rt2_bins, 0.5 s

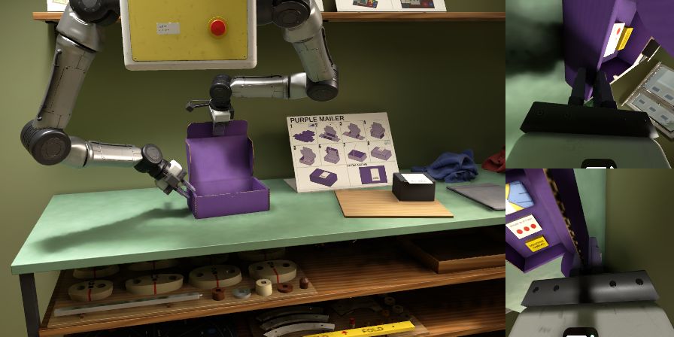R 461 -32 247, 44 12 -89, 86 24 45, 3. L 297 62 78, 19 -70 -69, 18 -67 72, 16. Base. Camera -1208 -107 534, 97 -3 -25, -3 -100 -1

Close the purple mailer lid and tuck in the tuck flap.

0 136 130 118 148 58 125 254 128 128 128 128 128 128 217 128 128 128
